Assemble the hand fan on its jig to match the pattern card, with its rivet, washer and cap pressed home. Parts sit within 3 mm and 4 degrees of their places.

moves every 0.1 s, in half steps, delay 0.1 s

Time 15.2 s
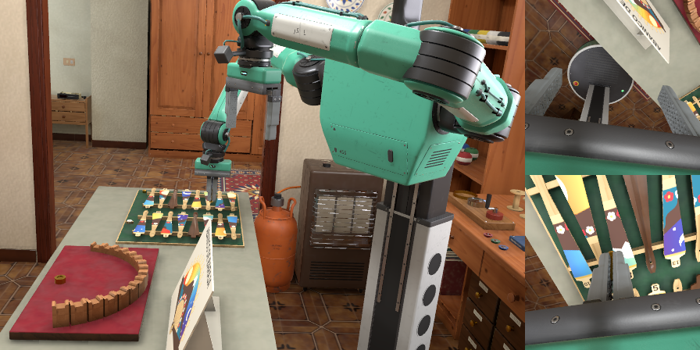C516 R468646669500600500400500501003e497527727 L500558521500600500433500574110e570515464

R427502404
R425502405
R425502403
R427502404
R427502404
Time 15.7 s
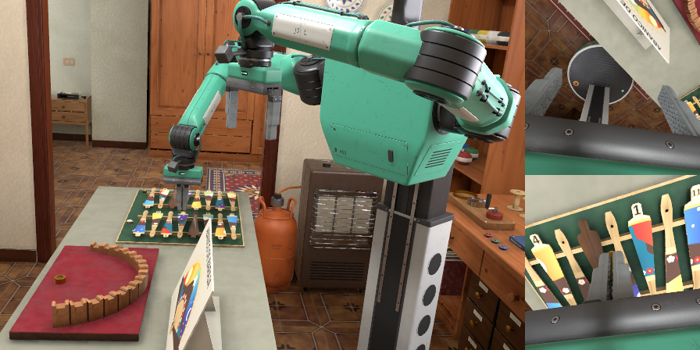C516 R448646642500600500400500501003e475541714 L500558521500600500433500574110e570515464

R425502403
R425502405
R427502404e439530426
R427502402498500501500e442524419
R425502405
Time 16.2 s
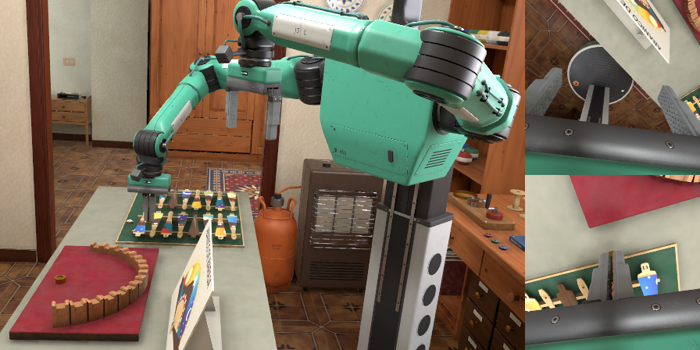C516 R428646614500600500400500502003e457552693 L500558521500600500433500574110e570515464

R426504407
R427504404
R427502402
R425502403
R425502405
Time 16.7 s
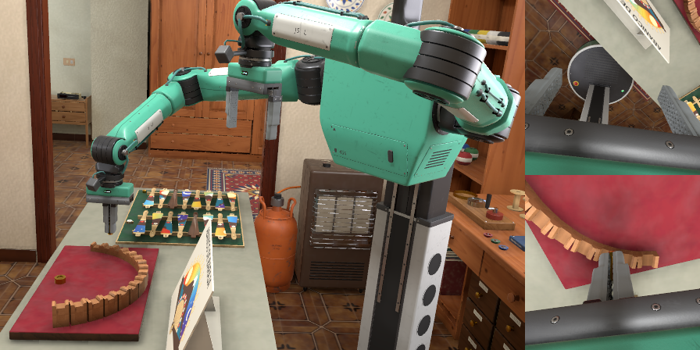C516 R408646588500600500400500502003e445559666 L500558521500600500433500574110e570515464

R425504405e476510386
R429510410
R435516419
R453536443
R469554465
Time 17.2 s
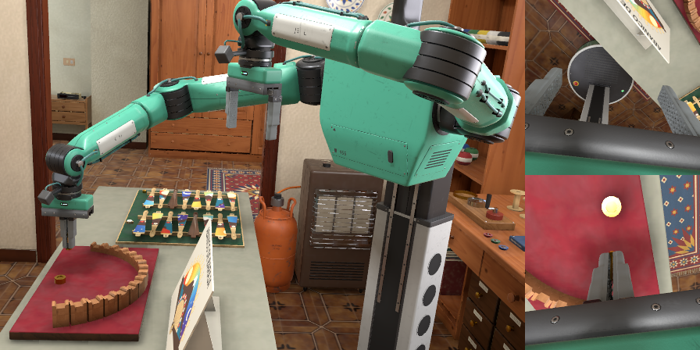C516 R392649565501600500400501502003e442565636 L500558520500600500433500574110e570515464

R482552487
R491540498
R496522501
R496510501
hold
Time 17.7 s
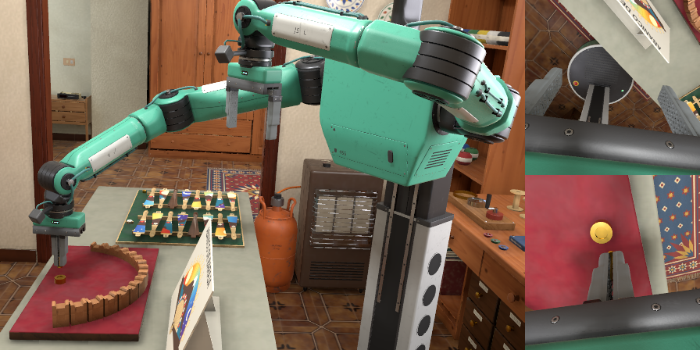C516 R390657563500600500400500501003e444569630 L500558521500600500433500574110e570515464

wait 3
R498506501
hold
R496506499
hold
hold
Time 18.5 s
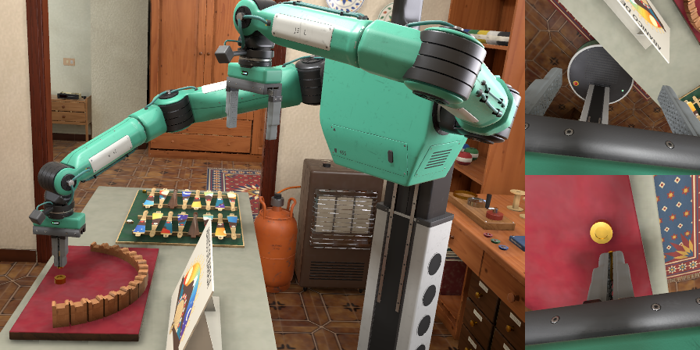C516 R390657563500600500400500501003e444569630 L500558521500600500433500574110e570515464

hold
R501508487
R506512476
R507512473
R503510480
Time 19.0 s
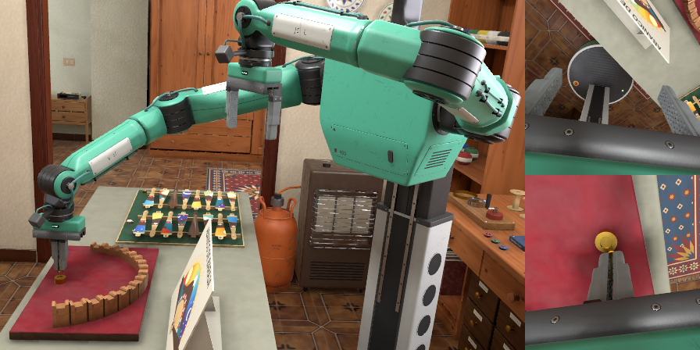C516 R391659559500600500400500501003e444570626 L500558521500600500433500574110e570515464

R501508487
R500506492
R499508496
R498510499
R496512499501500498500
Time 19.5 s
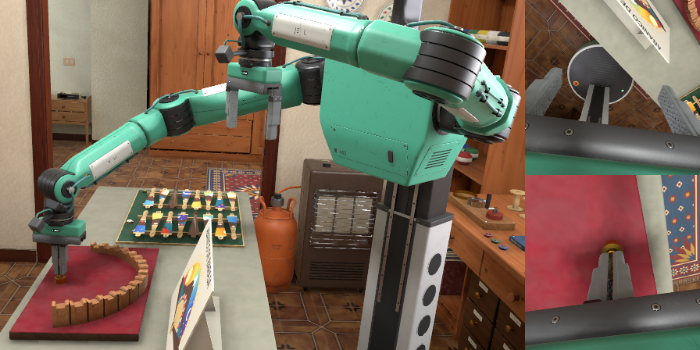C516 R392660557500600500400500501003e445571625 L500558521500600500433500574110e570515465

R496512499
R496514499
R496516501
R496518501
R496520501
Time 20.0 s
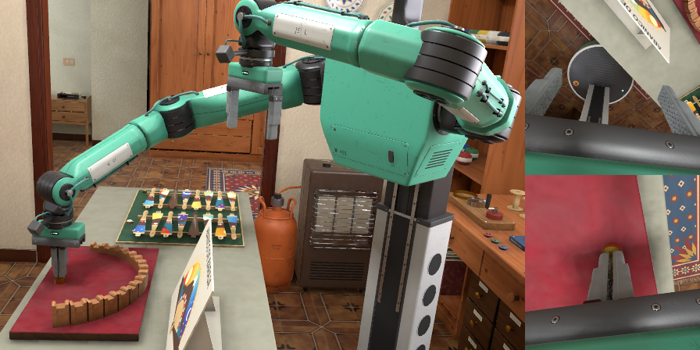C516 R392661557500600500400500501003e446572623 L501558521500600500433500574110e570515464

hold
hold
R496514501
R496510501500500500500
R496504501
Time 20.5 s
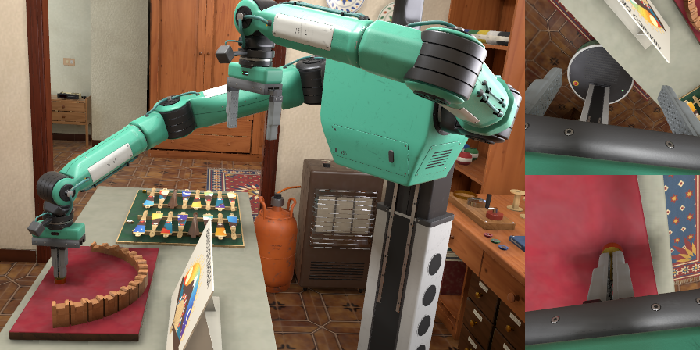C516 R392661557500600500400500501003e446572623 L500558521500600500433500574110e570515465

R496500501
hold
hold
hold
R496502501500500500519
hold
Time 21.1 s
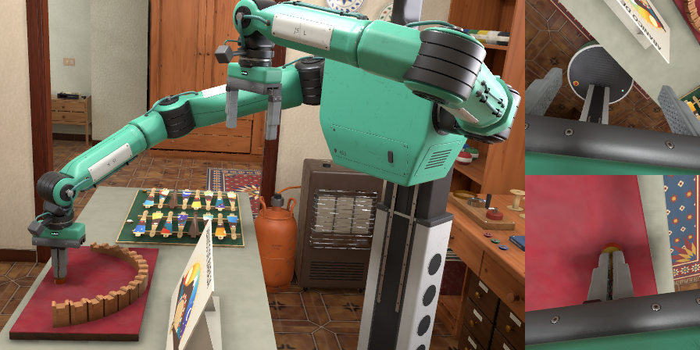C516 R392661557500600500400500501004e445572623 L500558521500600500433500574110e570515464

R498504499
hold
R498504499
R498490499
R496474501
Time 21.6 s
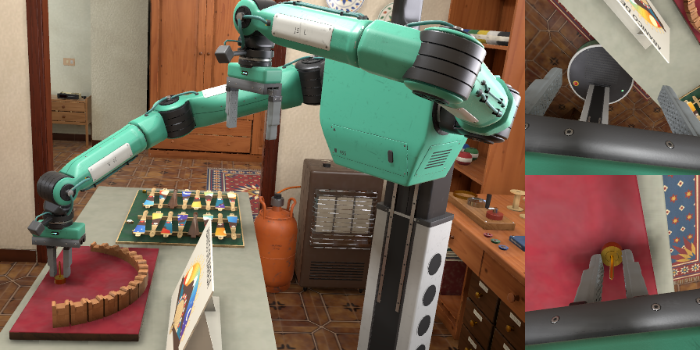C516 R392661557500600500400500501022e445571624 L500558521500600500433500574110e570515464

R497452503
R500438508499504498500
R510450522499516498500
R520476540502528499500
R530494562501542498500
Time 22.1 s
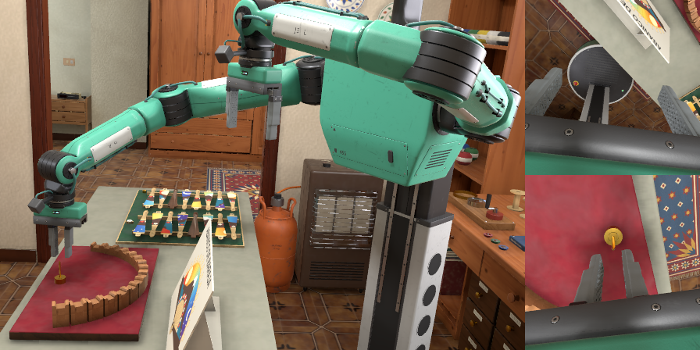C516 R394647560500600500400500510022e442564636 L500558521500600500433500574110e570515464

R539502578499554498500
R544504587499560498500
R544504589501562498500
R544504589501564498500
R545506587501562498500e522478593
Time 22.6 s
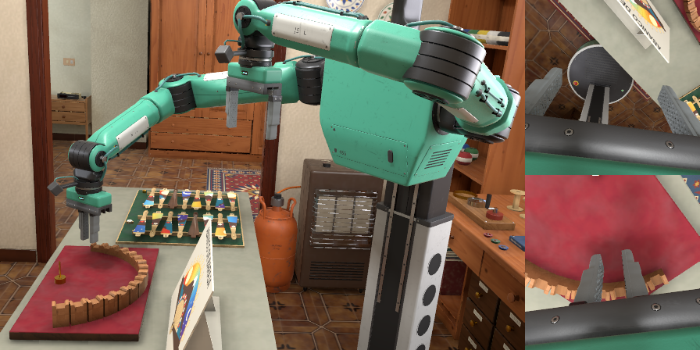C516 R406647583500600500420500560022e445560663 L500558521500600500433500574110e570515464

R546506589501562498500e525476589
R547504591499564498500e532478591
R545506591499564498500e535476586
R545506591501564498500
R546504589501562498500
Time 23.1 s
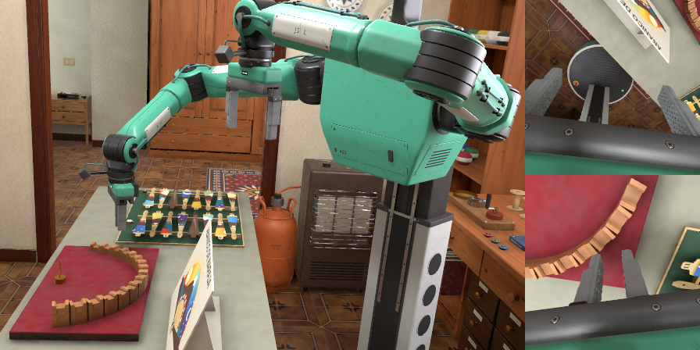C516 R419647608500600500468500595022e454554687 L500558521500600500433500574110e570515464

R546504589501562498500
R544504589501562498500
R544504589501562498500
R544504589499562498500
R544504587500562500500
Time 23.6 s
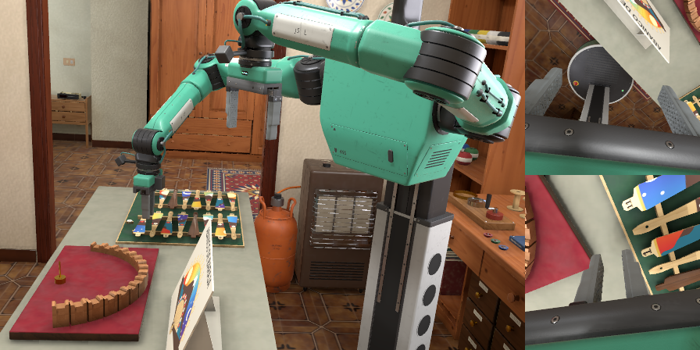C516 R433647633501600501528499596022e468546707 L500558521500600500433500574110e570515464

R544504589502562499500
R546504589501562498500
R544504589501564498500
R544504589502564499500e570458549
R544504589500562500500e573458544
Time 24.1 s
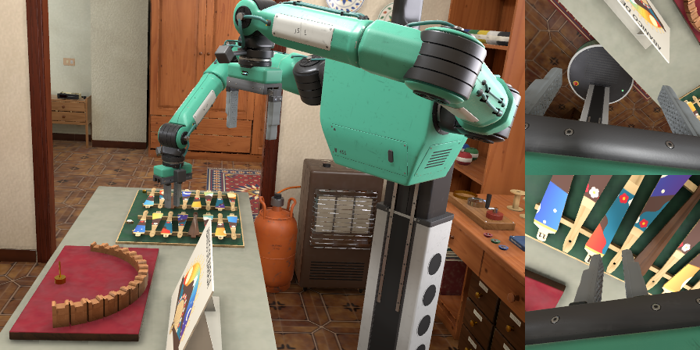C516 R446647658501600501578499563022e485535721 L500558521500600500433500574110e570515464

R544506587499560498500e571460538
R541514580501556498500
R534526569502550499500
R522552548500534500500
R510570528500518500500
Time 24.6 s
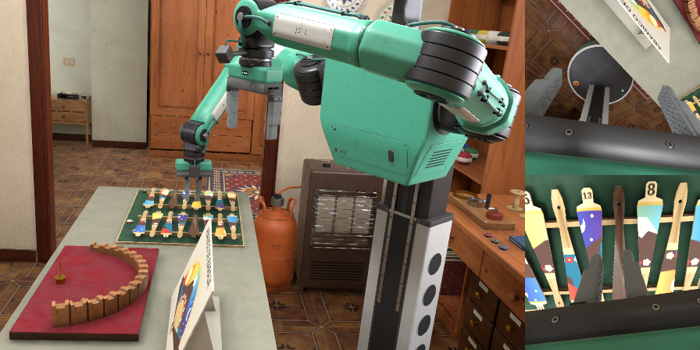C516 R458651679501600501599499515022e495529726 L500558521500600500433500574110e570515464

R501562512501508498500
R499542504
R498520501500500500500
R498506501
hold
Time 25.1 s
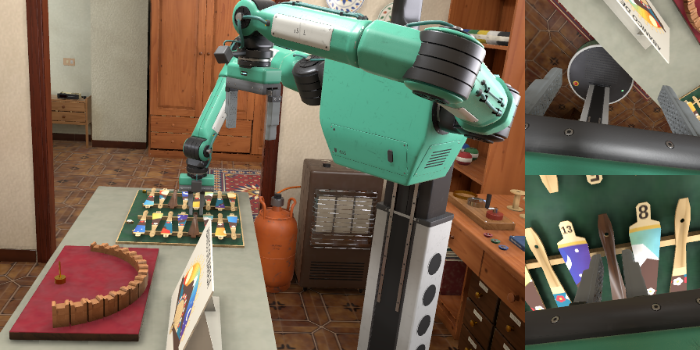C516 R459662682501600501600499509022e489532724 L500558521500600500433500574110e570515464

hold
hold
hold
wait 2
R496502499
hold
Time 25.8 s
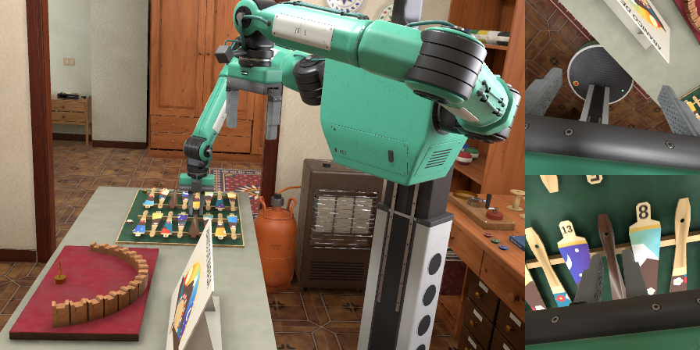C516 R459662682501600501600499509022e489532724 L500558521500600500433500574110e570515464

hold
hold
R497508488
R498516478
R497524482
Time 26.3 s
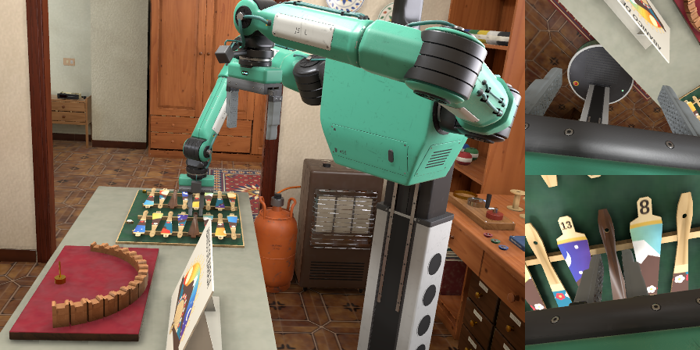C516 R459663679501600501600499509022e487533723 L500558521500600500433500574110e570515464

R497528490
R497520497
R498510501500500500478
hold
hold
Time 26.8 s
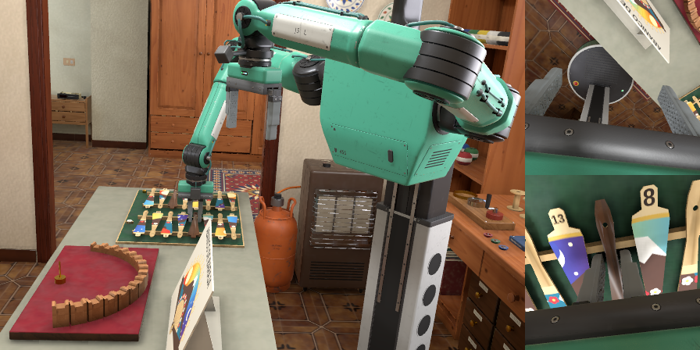C516 R459667678501600501600499509015e484536721 L500558521500600500433500574110e570515464

hold
R496500501
R496488501
R496470499
R495442497500496500500e552474529
R493420490500492500500
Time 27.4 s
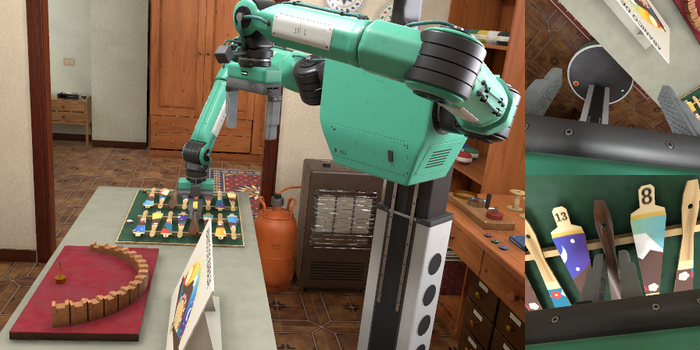C516 R459662678501600501600499509014e490532724 L500558521500600500433500574110e570515464

R484428471500478500500
R469450450499462498500
R455476430499448498500
R449494417500438500500
R448502413500436500500
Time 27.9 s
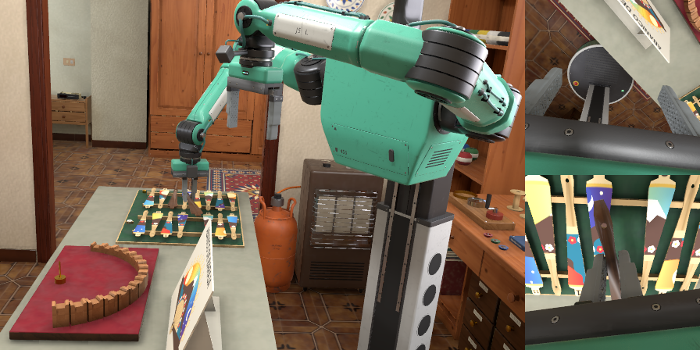C516 R451647665501600501591499542014e487534722 L500558521500600500433500574110e570515464

R451502414498436501500
R450502412498436501500
R448504413498436501500
R448504413500434500500
R448502411500434500500
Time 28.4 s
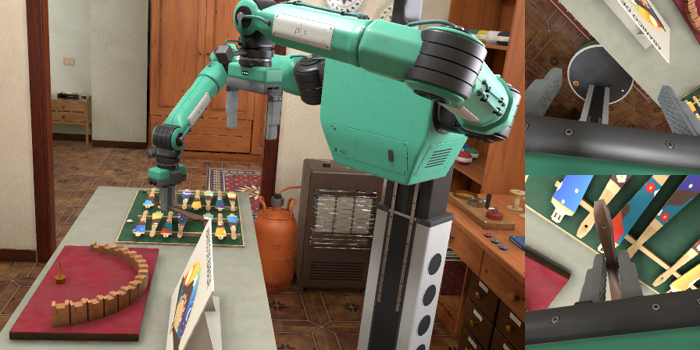C516 R438647640501600501549499587014e470545709 L500558521500600500433500574110e570515464

R448502411498436501500
R448502413498436501500
R448502413499434502500e452522435
R448504413499434502500e452518426
R448502413498434501500
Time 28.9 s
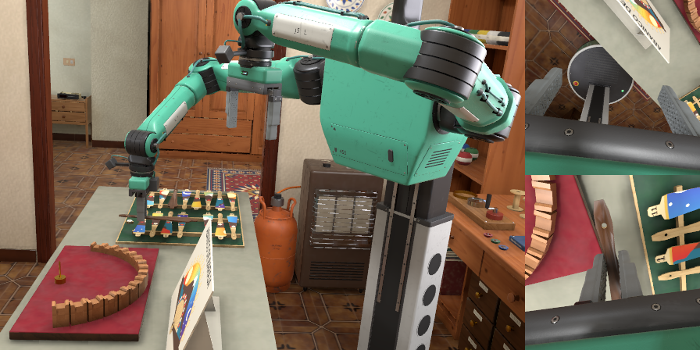C516 R424647616500600501489499599014e455553690 L500558521500600500433500574110e570515464

R448504413500434500500
R448504413499436502500
R448502413499436502500
R449502415500436500500
R448504413498436501500
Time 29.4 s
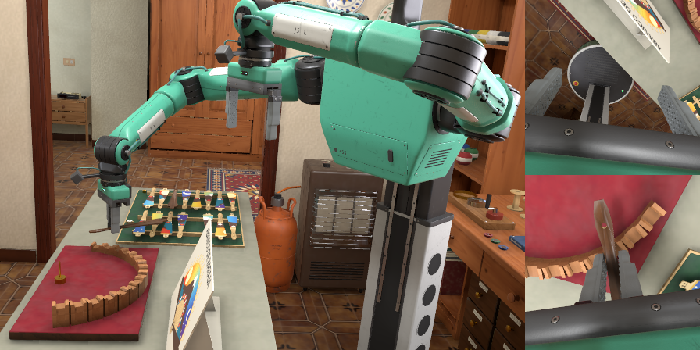C516 R411647592501600501432500574014e446559667 L500558521500600500433500574110e570515464

R448504413499436502500e478506408
R451504416499436502500
R456506427499444502500
R466512445499458502500
R478522467500476500500
